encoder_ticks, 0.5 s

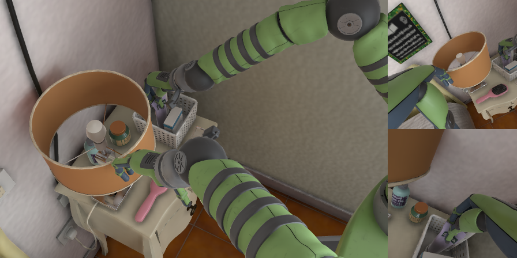R joints -9 45 -4 93 -99 23 98, 785 -184 143, 14 -3 -99, 98 -15 14, 0, tips 14 31 146, 24 46 144, 7 46 145. L joints -20 11 2 111 -52 39 52, 586 134 365, 0 0 -100, -100 0 0, 118, tips 15 27 141, 23 -110 144, 6 -110 144. Torso joints 362. Camera 344 423 1161, 25 -47 -84, -89 -46 -1
1945,2563,2001,3105,920,2309,3158,0,14,31,146,24,46,144,7,46,145,1818,2174,2075,3314,1461,2489,2638,118,15,27,141,23,-110,144,6,-110,144,362

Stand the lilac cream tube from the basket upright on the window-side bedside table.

1943,2520,2024,3093,1050,2329,3017,0,15,35,146,23,44,143,6,42,143,1818,2174,2075,3314,1461,2489,2638,118,15,27,141,23,-110,144,6,-110,144,362
